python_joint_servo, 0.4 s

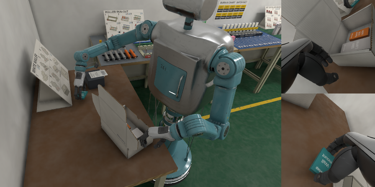R joints 22 59 -20 96 80 -59 -35, 473 -361 56, 1 -1 -100, 71 70 0, 65, tips 15 7 124, 21 86 125, 4 86 125. L joints 9 14 6 128 49 -90 -31, 418 189 113, 14 -15 -98, -66 72 -21, 29, tips 15 -25 124, 21 -69 125, 4 -69 125. Torso joints 313. Base. Camera 789 501 766, -53 -58 -62, -77 64 7
right.servo_j([0.385, 1.030, -0.348, 1.678, 1.390, -1.026, -0.603])
right.gripper.move(0.065)
right.move_thumb(0.015, 0.007, 0.124)
right.move_index(0.021, 0.086, 0.125)
right.move_middle(0.004, 0.086, 0.125)
left.servo_j([0.158, 0.239, 0.112, 2.239, 0.850, -1.575, -0.545])
left.gripper.move(0.029)
left.move_thumb(0.015, -0.025, 0.124)
left.move_index(0.021, -0.069, 0.125)
left.move_middle(0.004, -0.069, 0.125)
torso.move(0.313)
base.move(0.000, 0.000, 0.000)

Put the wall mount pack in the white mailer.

right.servo_j([0.395, 1.041, -0.343, 1.691, 1.399, -1.045, -0.589])
right.gripper.move(0.050)
right.move_thumb(0.016, 0.028, 0.122)
right.move_index(0.020, 0.074, 0.125)
right.move_middle(0.004, 0.077, 0.124)
left.move_thumb(0.015, -0.024, 0.124)
